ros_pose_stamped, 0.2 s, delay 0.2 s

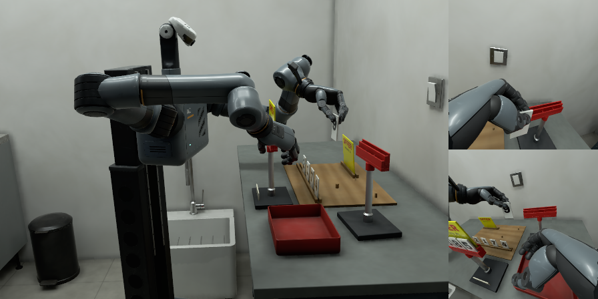R 447 -274 1086, -32 64 -70, 94 31 -15, 40, tips 17 18 124, 26 75 125, 6 75 124, -15 75 121. L 598 -93 1141, 29 -68 -68, -94 -32 -8, 0, tips 17 -38 123, 24 -54 124, 6 -53 124, -13 -51 121. Base. Camera 640 -1351 1384, -28 92 -26, 96 28 -5
right_pose: {position: {x: 0.4470, y: -0.2739, z: 1.0859}, orientation: {x: -0.565, y: -0.729, z: -0.166, w: 0.348}}
right_gripper: {position: 0.0400}
right_thumb: {thumb_x: 0.0168, thumb_y: 0.0185, thumb_z: 0.1239}
right_index: {index_x: 0.0261, index_y: 0.0751, index_z: 0.1248}
right_middle: {middle_x: 0.0056, middle_y: 0.0750, middle_z: 0.1244}
right_ring: {ring_x: -0.0151, ring_y: 0.0754, ring_z: 0.1212}
left_pose: {position: {x: 0.5984, y: -0.0930, z: 1.1413}, orientation: {x: 0.735, y: -0.547, z: 0.347, w: 0.202}}
left_gripper: {position: 0.0000}
left_thumb: {thumb_x: 0.0172, thumb_y: -0.0384, thumb_z: 0.1229}
left_index: {index_x: 0.0242, index_y: -0.0544, index_z: 0.1242}
left_middle: {middle_x: 0.0056, middle_y: -0.0529, middle_z: 0.1243}
left_ring: {ring_x: -0.0129, ring_y: -0.0509, ring_z: 0.1210}
base: {forward: 0.0000, left: 0.0000, turn_left: 0.000}

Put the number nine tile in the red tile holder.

right_pose: {position: {x: 0.4471, y: -0.2737, z: 1.0861}, orientation: {x: -0.565, y: -0.729, z: -0.167, w: 0.348}}
right_gripper: {position: 0.0394}
right_thumb: {thumb_x: 0.0168, thumb_y: 0.0190, thumb_z: 0.1234}
right_index: {index_x: 0.0258, index_y: 0.0743, index_z: 0.1248}
right_middle: {middle_x: 0.0056, middle_y: 0.0743, middle_z: 0.1243}
right_ring: {ring_x: -0.0147, ring_y: 0.0746, ring_z: 0.1211}
left_pose: {position: {x: 0.6598, y: -0.1850, z: 1.1746}, orientation: {x: 0.736, y: -0.544, z: 0.356, w: 0.188}}
left_gripper: {position: 0.0001}
left_thumb: {thumb_x: 0.0189, thumb_y: -0.0538, thumb_z: 0.1170}
left_index: {index_x: 0.0232, index_y: -0.0445, index_z: 0.1201}
left_middle: {middle_x: 0.0056, middle_y: -0.0484, middle_z: 0.1223}
left_ring: {ring_x: -0.0131, ring_y: -0.0488, ring_z: 0.1198}
